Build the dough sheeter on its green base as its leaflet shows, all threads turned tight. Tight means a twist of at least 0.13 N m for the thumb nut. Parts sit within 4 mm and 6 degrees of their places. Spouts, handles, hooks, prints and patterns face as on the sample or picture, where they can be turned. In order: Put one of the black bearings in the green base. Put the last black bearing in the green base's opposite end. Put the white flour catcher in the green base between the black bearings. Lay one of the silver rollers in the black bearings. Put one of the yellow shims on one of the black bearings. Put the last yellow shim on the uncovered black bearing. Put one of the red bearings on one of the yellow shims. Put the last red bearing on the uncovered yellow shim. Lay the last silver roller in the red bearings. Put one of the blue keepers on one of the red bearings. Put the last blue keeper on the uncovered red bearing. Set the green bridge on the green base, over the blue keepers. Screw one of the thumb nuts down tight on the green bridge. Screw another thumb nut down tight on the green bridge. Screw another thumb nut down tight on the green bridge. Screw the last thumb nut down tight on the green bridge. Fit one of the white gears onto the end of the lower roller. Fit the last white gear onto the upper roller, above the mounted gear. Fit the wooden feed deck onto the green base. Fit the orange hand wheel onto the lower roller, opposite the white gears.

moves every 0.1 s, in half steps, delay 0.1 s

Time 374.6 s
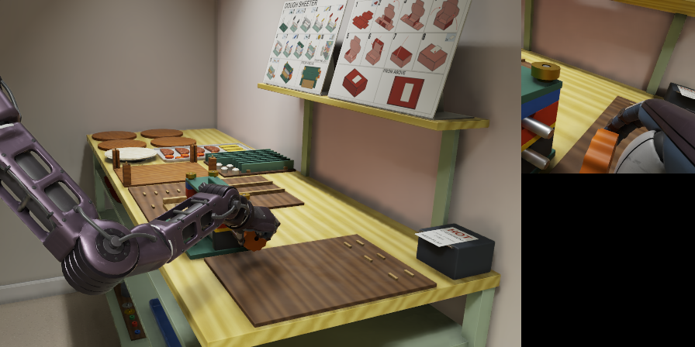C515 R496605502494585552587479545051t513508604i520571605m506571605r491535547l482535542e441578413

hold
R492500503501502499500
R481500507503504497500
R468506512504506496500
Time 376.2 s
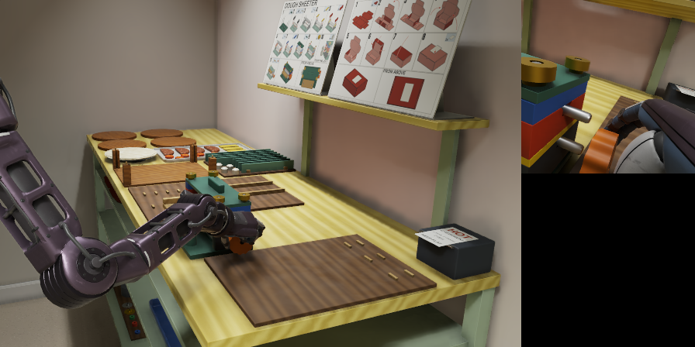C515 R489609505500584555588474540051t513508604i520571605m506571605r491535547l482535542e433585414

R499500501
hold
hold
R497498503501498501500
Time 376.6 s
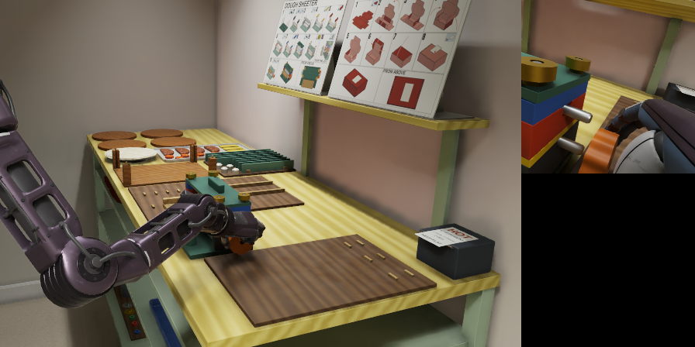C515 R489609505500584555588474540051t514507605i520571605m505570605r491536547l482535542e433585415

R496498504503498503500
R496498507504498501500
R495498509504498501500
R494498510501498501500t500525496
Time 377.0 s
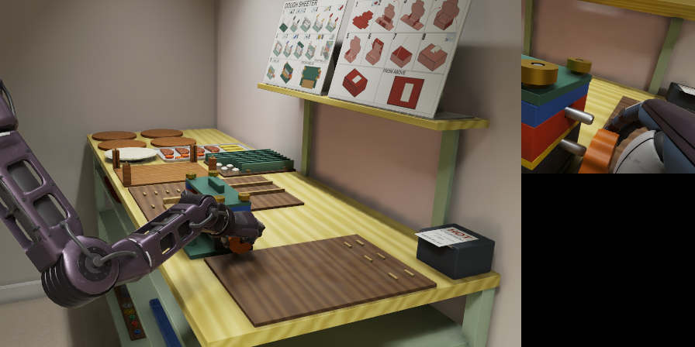C515 R488609506498583556588474540051t514507605i520571605m505570605r491536547l482535542e433585415

R494498510
R492498512
R492500512
R494500510
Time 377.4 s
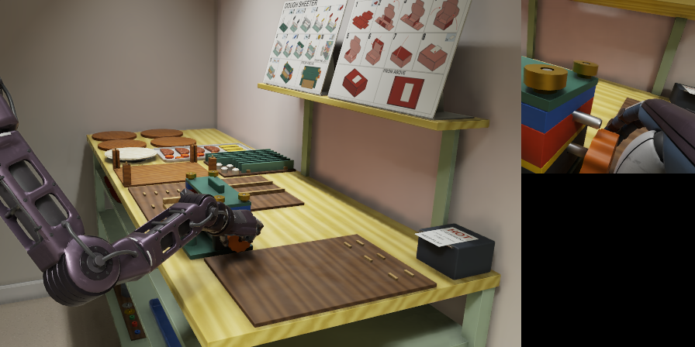C515 R487608508497582557588474541051t513508604i520571605m505570605r491536547l482535542e433585416

R494500510
R492500512
R491500513
R491500513
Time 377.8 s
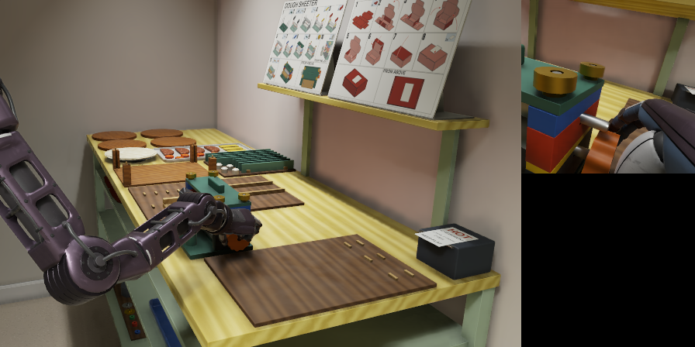C515 R487608510497582557588474541051t512508604i520571605m505571605r491536547l482535542e432586418

R494498513
R494500513
R494500513
R492500512t504525496m500488497
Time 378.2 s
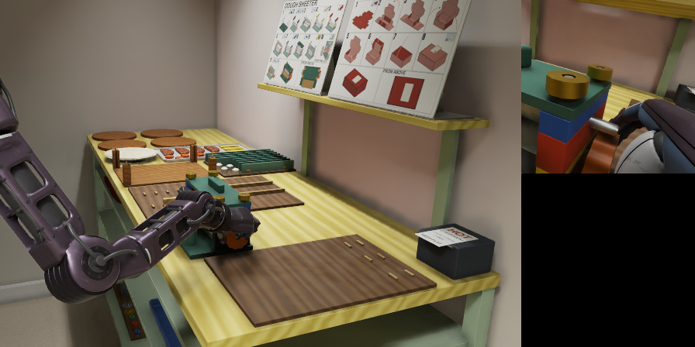C515 R486608512497582557588474541051t512508604i520571605m505571605r491536547l482535542e432587420

hold
hold
hold
R499500501500498500500
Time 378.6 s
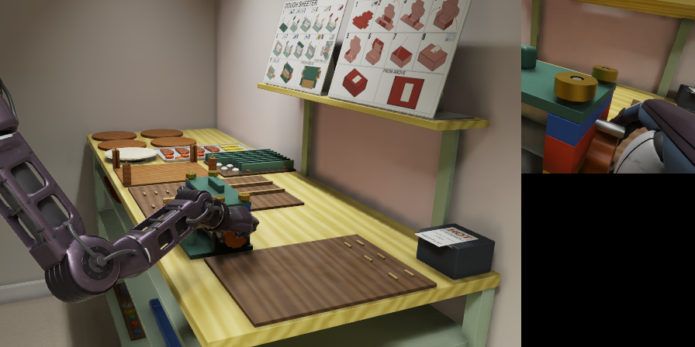C515 R485608513497582557588474541051t513508604i519571605m505570605r491536547l482535542e432587421

R499500499
R500500497
R500500494
hold
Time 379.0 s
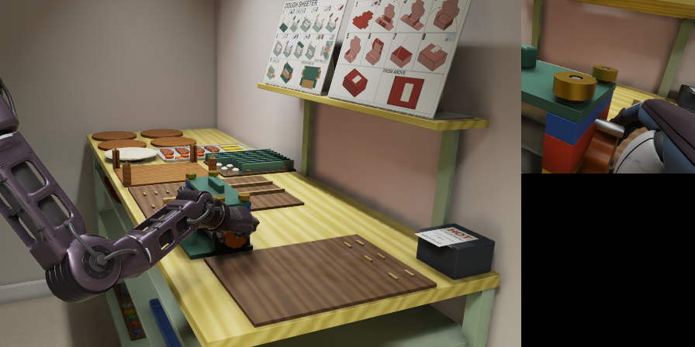C515 R485608513497582557587474542051t514507605i520571605m505570605r491536547l482535542e432586420

Rt500525496m500489498
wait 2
Rt499513499i500494500m500494499
Rt501500500i500499500m500499500
Rt500498500i500502500m500502500
Rt500496500i500504500m500504500
Rt499492500i500508500m500508500r500500501l500500501
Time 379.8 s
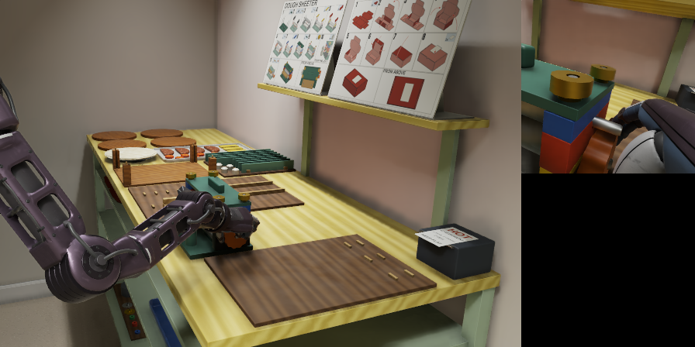C515 R485609512497582557587474542054t515506605i520573605m505572605r491536547l482535542e432586420

Rt498494500r500497503l500499503
Rt498497500i500502500m500504500r500498505l501498505
Rr500499503l500499503
R502496494r500500502
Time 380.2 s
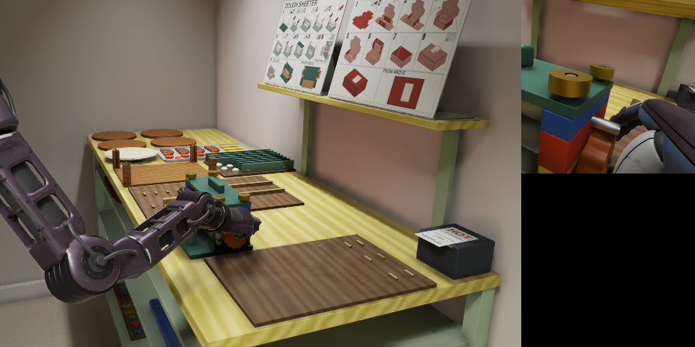C515 R486609512497582557587475542068t513499605i520580605m505579605r491534550l482534545e432586420

R509494478t500501500r500500502l501499502
R516480461l501499503
R522454448r500500502
R521442452r500500502
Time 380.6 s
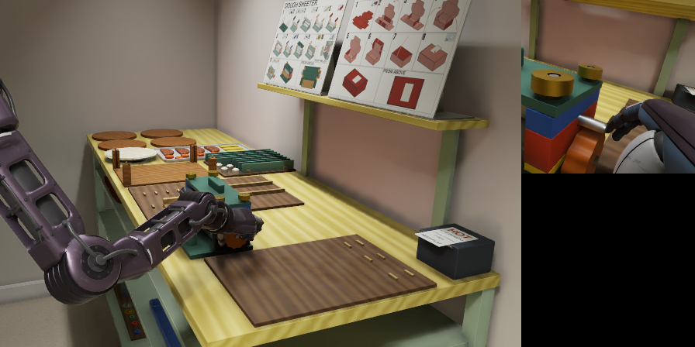C515 R488607508497582557587474542066t513500605i520579605m505579605r491534553l482533548e434585416

R511448470l500500501
R503466487
R500484497r500500501
hold
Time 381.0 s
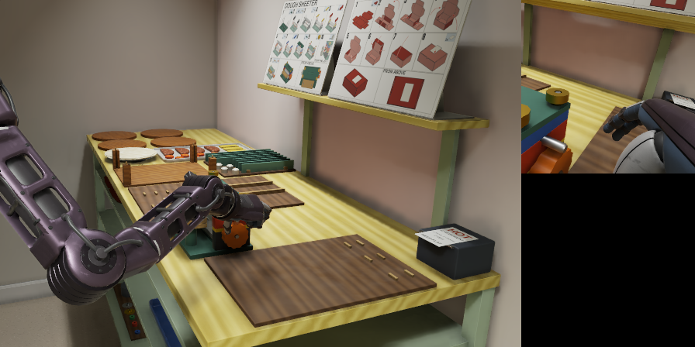C515 R491597500497582557587474542066t513500605i520579605m505579605r492534555l482533550e438580409

hold
hold
hold
hold
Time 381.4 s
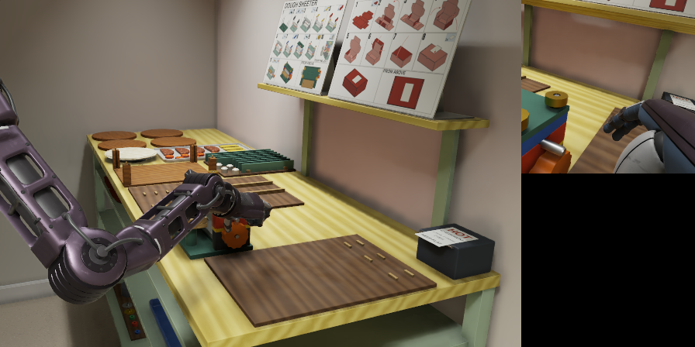C515 R491596500497582557587474542066t513500605i520579605m505579605r492534555l482533550e438579409

hold
hold
hold
hold
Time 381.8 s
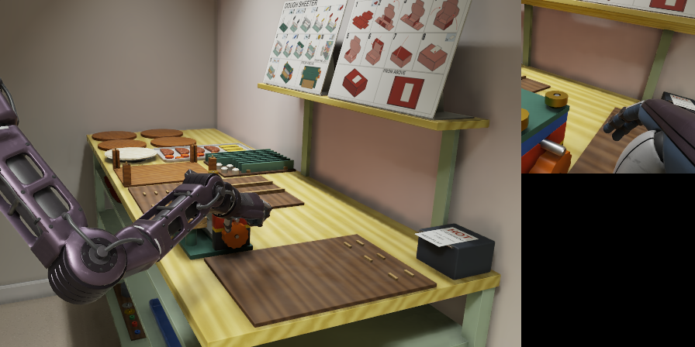C515 R491596500497582557587474542066t513500605i520579605m505579605r492534555l482533550e438580409

done
